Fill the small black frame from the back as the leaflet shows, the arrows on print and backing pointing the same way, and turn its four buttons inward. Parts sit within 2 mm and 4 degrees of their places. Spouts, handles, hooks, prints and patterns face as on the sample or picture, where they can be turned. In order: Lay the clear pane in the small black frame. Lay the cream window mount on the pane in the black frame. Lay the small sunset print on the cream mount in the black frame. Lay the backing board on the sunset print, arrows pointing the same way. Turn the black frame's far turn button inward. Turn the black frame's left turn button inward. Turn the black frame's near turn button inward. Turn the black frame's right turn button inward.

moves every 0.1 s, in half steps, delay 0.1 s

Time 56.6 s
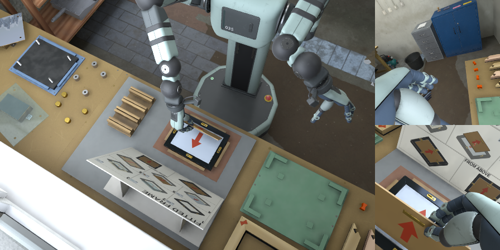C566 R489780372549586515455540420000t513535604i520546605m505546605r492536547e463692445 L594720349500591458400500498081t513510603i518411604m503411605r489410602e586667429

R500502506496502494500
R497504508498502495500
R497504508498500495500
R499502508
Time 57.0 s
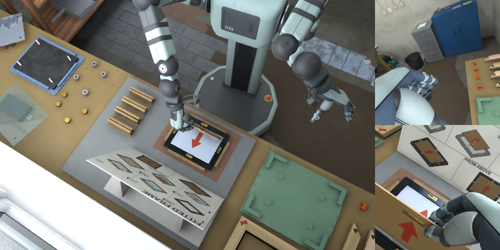C566 R489781373553584512455540420000t513535604i520546605m505546605r492536547e460693447 L594720349500591458400500498081t513510603i518411604m503411605r489410602e586667429

R500500511
hold
hold
hold
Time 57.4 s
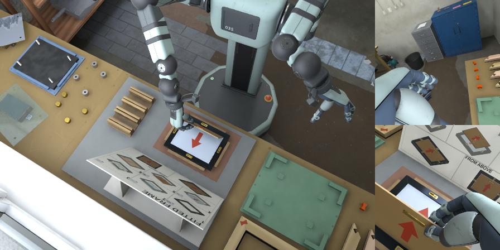C566 R489782374554583512456540420000t513535604i520546605m505546605r492536547e459693447 L594720349500591458400500498081t513510603i518411604m503411605r489410602e586667429

hold
R500500500t501507498i499496499m500497499
R499500497t499500500i500499500m500499500
R499502497t500499500i500501500m500501500
R497502497
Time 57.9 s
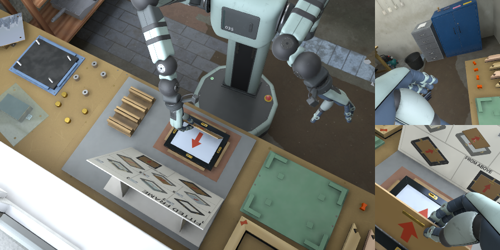C566 R489782374554583512456540420000t513534605i520547606m505546605r492536547e459693447 L594720349500591458400500498081t513510603i518411604m503411605r489410602e586667429

R495504496499500502500t500500499i500501500m500501500
R494508494501500504500t500499500i500502500m500502500
R495514490503500510500t500495500i500505500m500505500
R494518487504498514500t500490500i500508500m500508500r500499504
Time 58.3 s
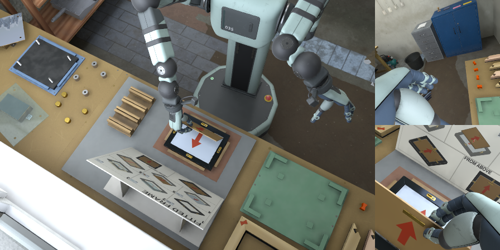C566 R488783372552584512455539420003t513533605i520549606m505548605r492536547e460694446 L594720349501591458400500498081t513510603i518411604m503411605r489410602e586667429

R493526485504496518500t500488500i500510500m500510500
R491534482505494521500m500507500r500499505
R490540480507492524500r500499505
R492544480509492522500i500501500r500499505
